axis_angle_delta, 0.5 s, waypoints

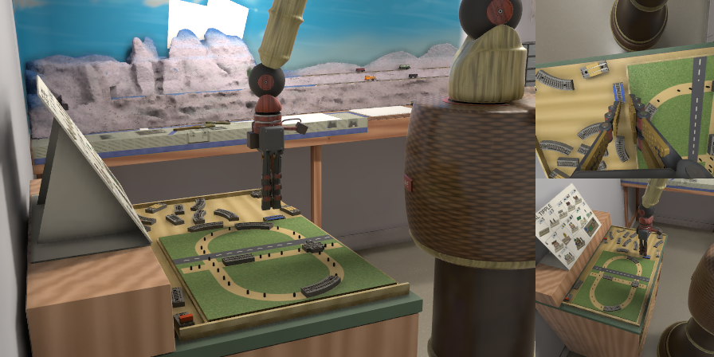R 519 -41 68, 1 1 -100, -23 97 0, 16. Base. Camera 595 1295 468, -5 -97 -25, -100 6 -3

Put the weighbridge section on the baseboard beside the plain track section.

position: -1.0 -1.5 -2.4; rotation: -0.06 0.02 1.00 5.1; gripper: 0.9
base: 0.0 0.0 0.0
